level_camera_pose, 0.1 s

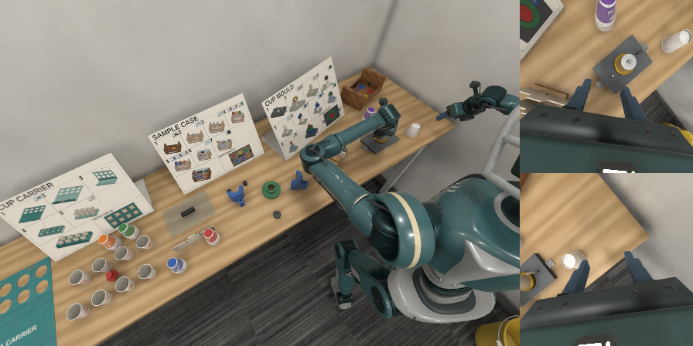R 757 822 740, -1 90 43, 100 -1 4, 63. L 426 816 667, 17 91 39, 92 -1 -39, 54. Base. Camera 936, -7 85 52, 100 8 0
R689705435499590543600499504063 L606704417517591539592499461054 B500500500

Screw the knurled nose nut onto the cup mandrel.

L595702408512593535595499470054
